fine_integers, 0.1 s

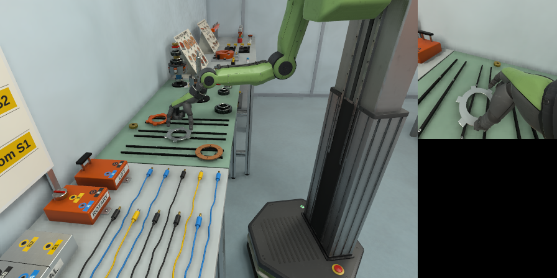R 546 -144 841, 14 30 -94, 91 -42 0, 59, tips 15 -4 124, 15 97 125, 6 43 74, -10 40 66. Base. Camera 493 761 1303, -6 -86 -51, -99 10 -4
54569,-14407,84139,-24634,-15810,-4262,5871,1497,-362,12413,1487,9668,12514,642,4349,7409,-995,3982,6602,0,0,0

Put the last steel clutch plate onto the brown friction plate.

55051,-13198,82484,-24448,-15954,-4290,5846,1503,-354,12416,1498,9681,12479,639,4425,7419,-995,4032,6576,-1,-1,1
